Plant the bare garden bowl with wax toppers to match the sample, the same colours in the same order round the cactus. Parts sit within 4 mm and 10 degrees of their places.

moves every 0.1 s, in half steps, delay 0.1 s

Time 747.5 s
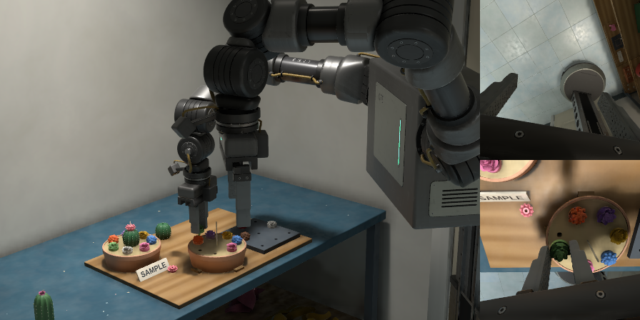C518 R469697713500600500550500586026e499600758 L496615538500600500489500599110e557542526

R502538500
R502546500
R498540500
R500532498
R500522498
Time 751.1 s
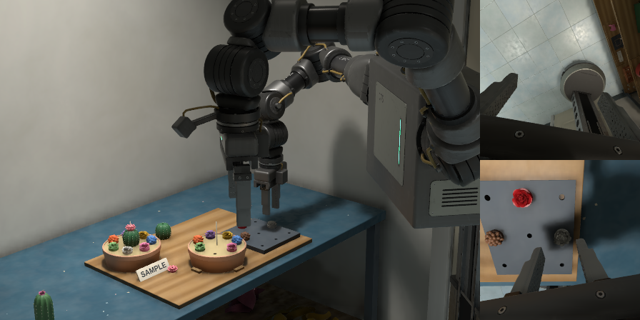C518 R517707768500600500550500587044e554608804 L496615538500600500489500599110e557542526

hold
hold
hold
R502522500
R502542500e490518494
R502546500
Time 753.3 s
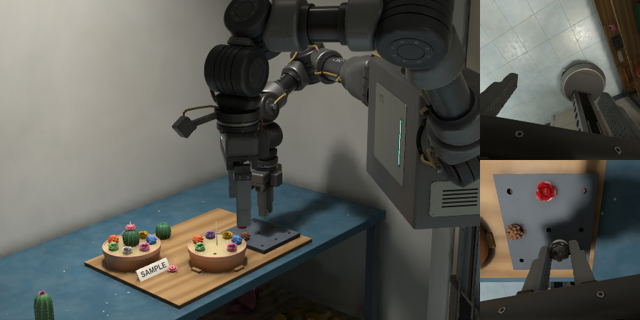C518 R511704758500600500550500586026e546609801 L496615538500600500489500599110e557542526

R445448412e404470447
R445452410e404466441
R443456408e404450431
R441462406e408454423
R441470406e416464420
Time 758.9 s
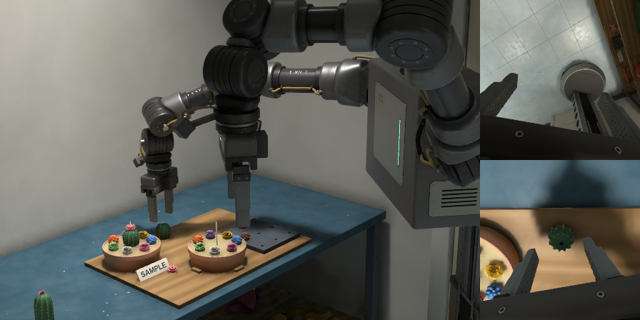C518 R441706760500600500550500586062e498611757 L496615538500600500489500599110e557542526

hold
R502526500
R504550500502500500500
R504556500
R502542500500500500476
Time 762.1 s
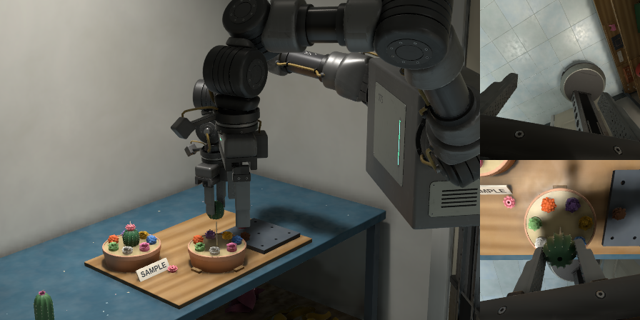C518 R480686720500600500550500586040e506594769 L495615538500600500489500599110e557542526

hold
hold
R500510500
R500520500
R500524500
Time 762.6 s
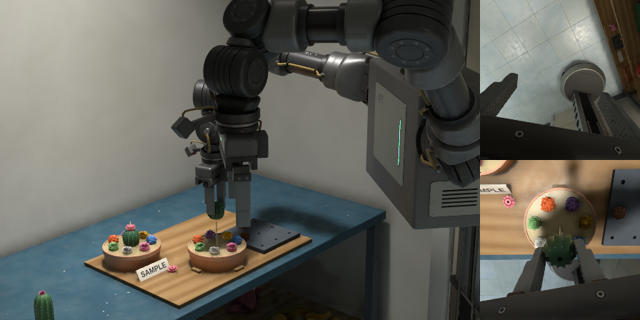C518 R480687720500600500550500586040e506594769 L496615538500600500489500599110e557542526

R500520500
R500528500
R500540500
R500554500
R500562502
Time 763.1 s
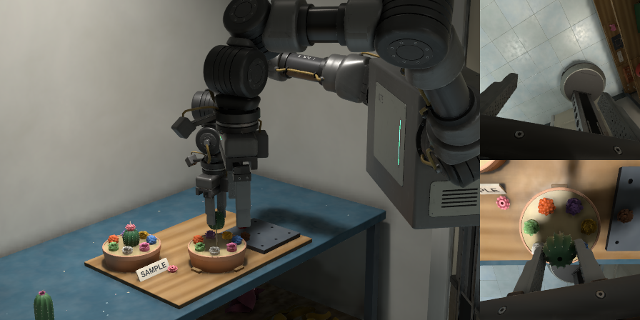C518 R480694720500600500550500586040e505599768 L496615538500600500489500599110e557542526

R500554500
R500536500
R502516498
R502504500
hold
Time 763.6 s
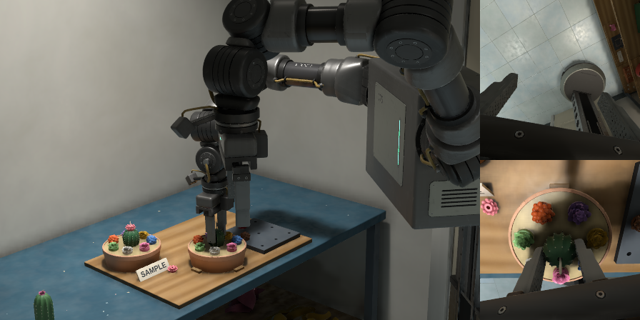C518 R480706720500600500550500586041e503606767 L495615538500600500489500599110e557542526

hold
hold
R500500500500500500509
hold
hold
R500500500
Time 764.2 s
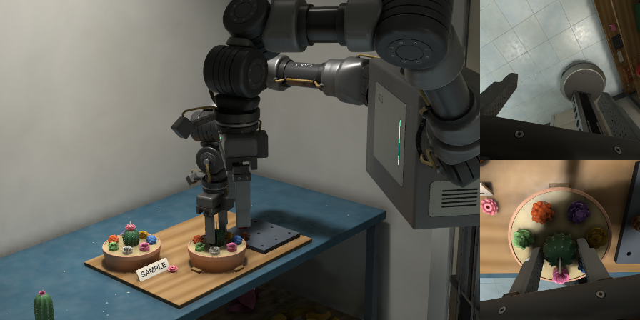C518 R480706720500600500550500586049e504606767 L496615538500600500489500599110e557542526

R500492500
R500480500e500480498
R500466500
R500456500
R498446498500502500495
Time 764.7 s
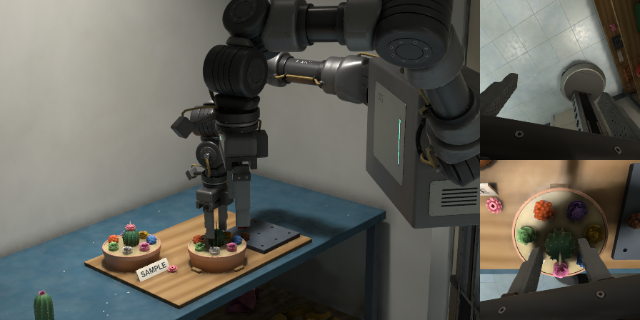C518 R480700720500600500550500586049e504602768 L496615538500600500489500599110e557542526

R494438496500506500500
R480446492500508500500
R456468482500512500500
R436498472500514500500
R422528464500514500500
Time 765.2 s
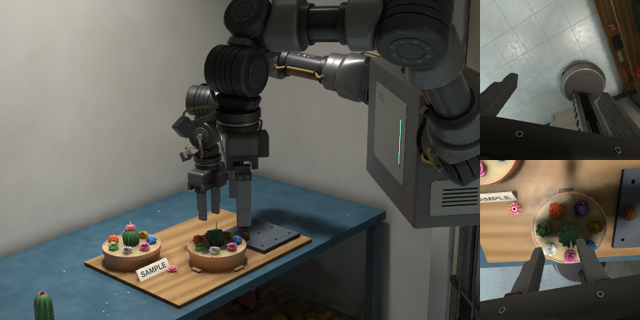C518 R474689717500600500556500583044e503596766 L496615538500600500489500599110e557542526

R418550462500514500500
R422566464500514500500
R434574472502514500500e464546426
R448578478500514502500
R464570484500512502500
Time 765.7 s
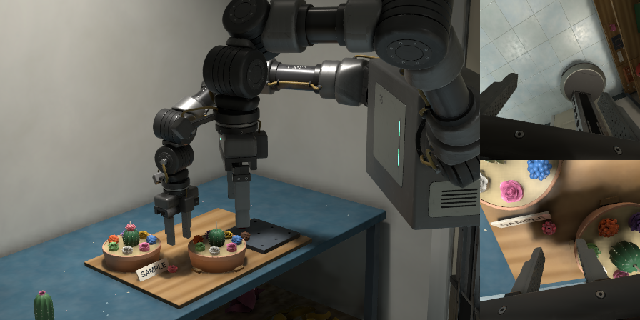C518 R454706708501600500567499574044e492607745 L496615538500600500489500599110e557543526

R480556492500510502500
R492536498500508502500
R498516500
hold
hold
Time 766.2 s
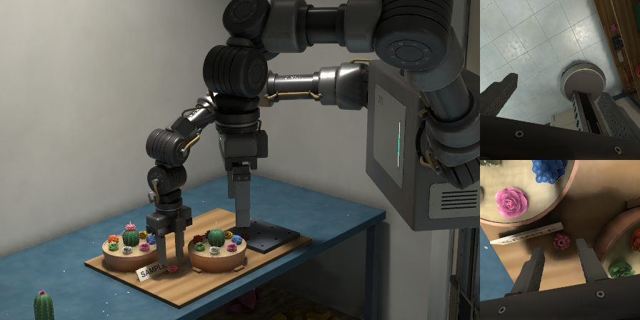C518 R451714707500600500571500570044e491613742 L496615538500600500489500599110e557542527

hold
R502516502
R504532502
R504536502
R500526500500500500476
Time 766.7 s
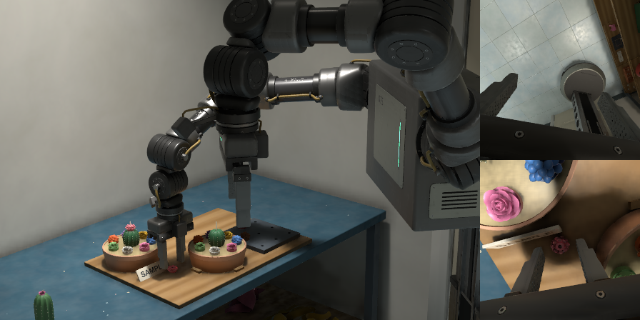C518 R452718707500600500571500570044e491616741 L496615538500600500489500599110e557542527

R500516500
R502508498
hold
hold
hold
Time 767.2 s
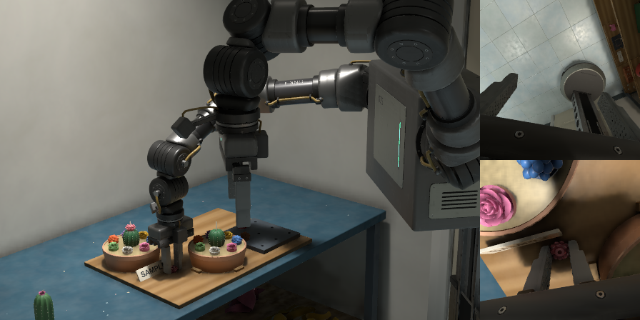C518 R452721707500600500571500570024e491618740 L496615538500600500489500599110e557542527

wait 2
R500482500
R502460502
R510434506
R522420510
R538414518e518438550
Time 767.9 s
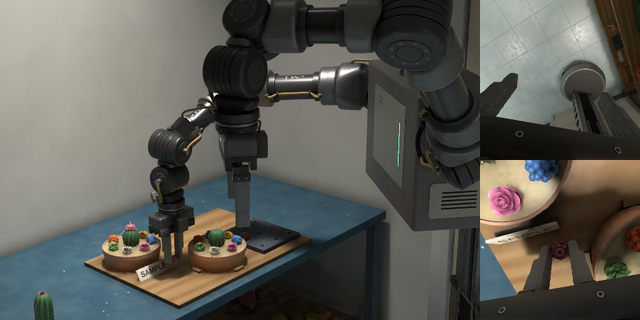C518 R453712708500600500571500570024e492614743 L495615538500600500489500599110e557542527

R554418526e526440558
R568426532e534446570
R578438534e538460568
R580450536e540464564
R576466536e540478560
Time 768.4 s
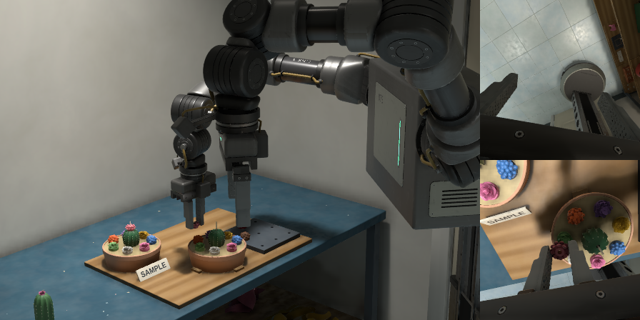C518 R469693715499600500571501570024e499600759 L496615538500600500490500599110e557542526

R560486528
R540500518
R520506508
R508504502
hold
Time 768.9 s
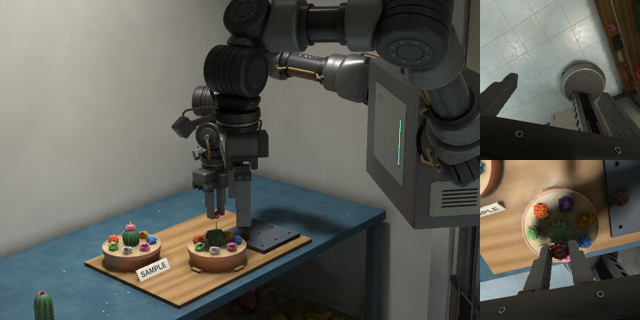C518 R480690720500600500571500570024e506598769 L496615538500600500489500599110e557542526

hold
hold
R500510500
R500522500
R500526502
R500526502
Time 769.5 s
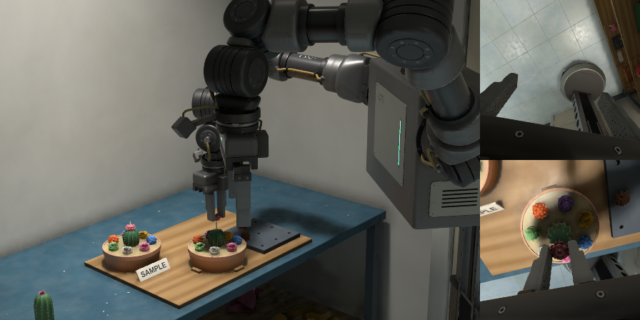C518 R480692720500600500571500570024e505599769 L496615538500600500489500599110e557542526

R500528500
R502530500
R500520500
hold
hold
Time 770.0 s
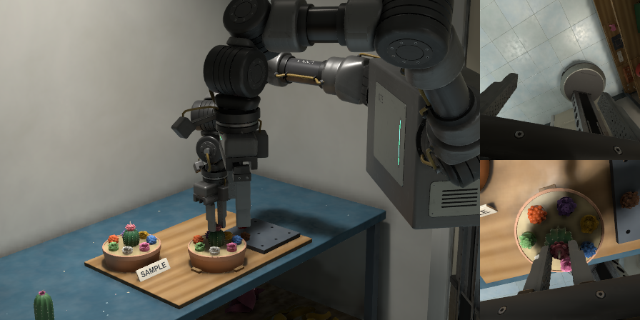C518 R480699720500600500571500570024e505603768 L496615538500600500489500599110e557542526

hold
R502502500500500500510
hold
hold
R500498500
R500490500
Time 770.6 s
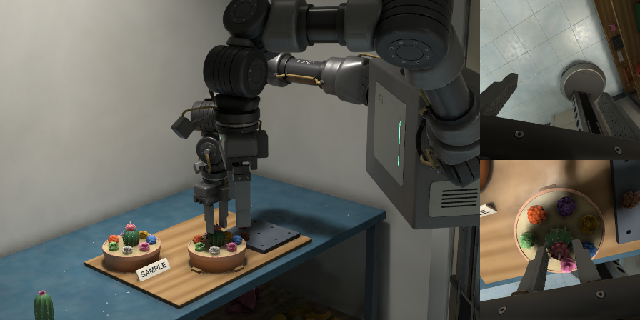C518 R480699720500600500571500570034e505603768 L496615538500600500489500599110e557542526

R500474500
R504460490
R512450474
R522446450500500500526e484452468
R534444424e472440444
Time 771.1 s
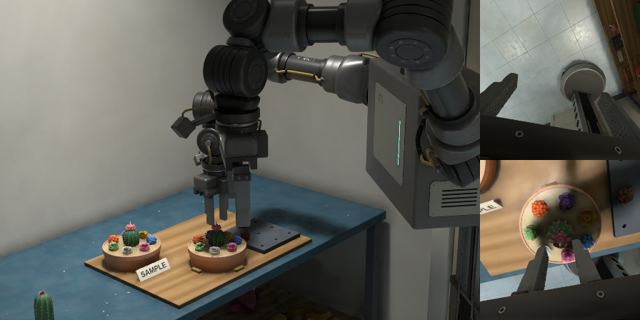C518 R481692718500600500571500570034e505599768 L496615538500600500489500599110e557542526

R543448408e466446430
R547452402e466458426
R540460414e472462430
R530470438e482460440
R518482462e492464458
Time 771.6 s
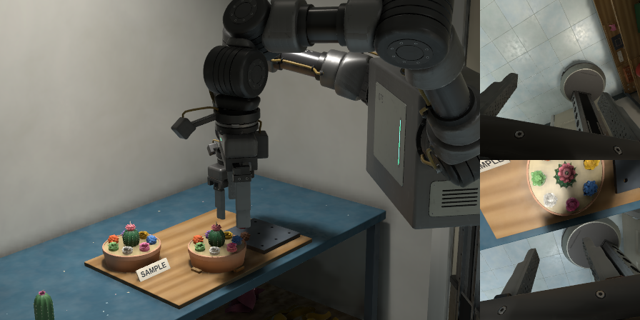C518 R491680697499600501571500570060e497587752 L496615538500600500489500599110e557542526

hold
R502498498
hold
R500500500
hold
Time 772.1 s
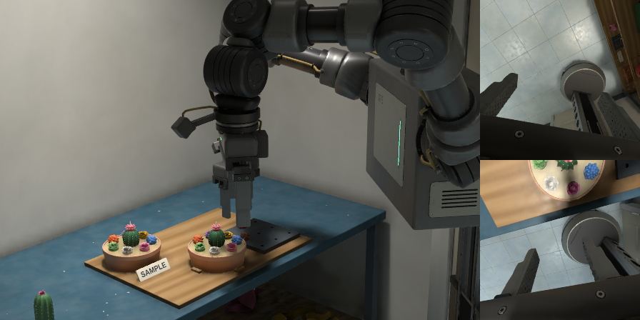C518 R493677692500600500571500570060e497582747 L496615538500600500489500599110e557542526

hold
hold
hold
hold
hold
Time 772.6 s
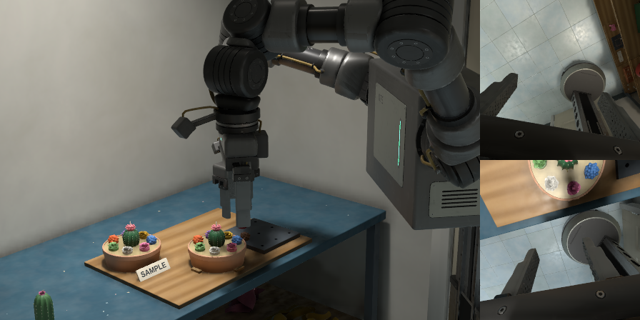C518 R493677692500600500571500570060e496582747 L496615538500600500489500599110e557542526

hold
hold
hold
hold
hold
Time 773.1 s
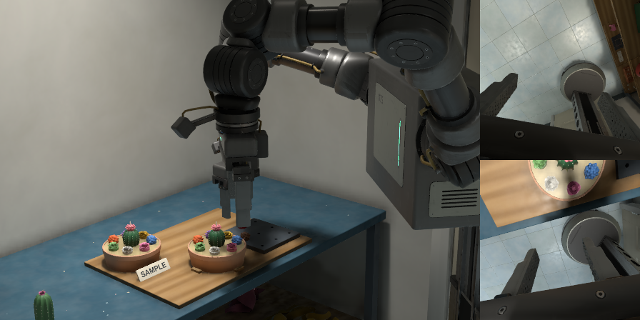C518 R493677692500600500571500570060e496582747 L496615538500600500489500599110e557542526

done
